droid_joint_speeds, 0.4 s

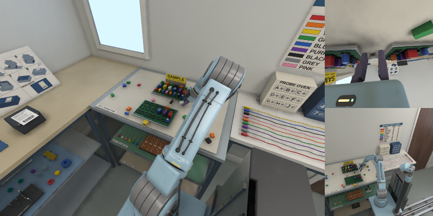R joints 105 47 25 90 -1 66 -135, 160 -534 46, 52 18 -84, -33 94 0, 25. Torso joints 482. Base. Head -63 43. Camera -23 111 625, 33 -65 -68, -89 -45 0

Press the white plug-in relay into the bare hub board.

[-0.55, -0.37, -0.19, 0.15, -0.71, 0.00, 1.10, 1.00, 0.002, 0.000, 0.000, 0.000, 0.00, 0.00]
